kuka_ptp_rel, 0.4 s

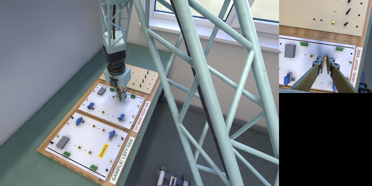R joints -50 42 113 0 25 49, 491 541 58, 0 0 -100, 0 -100 0, 10. Torso joints 126. Camera 51 239 750, 59 24 -78, 38 -93 0

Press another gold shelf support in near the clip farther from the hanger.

PTP_REL {A1 -0.02, A2 -0.03, A3 0.06, A4 0.01, A5 -0.03, A6 0.01}
GRIP(26.4)
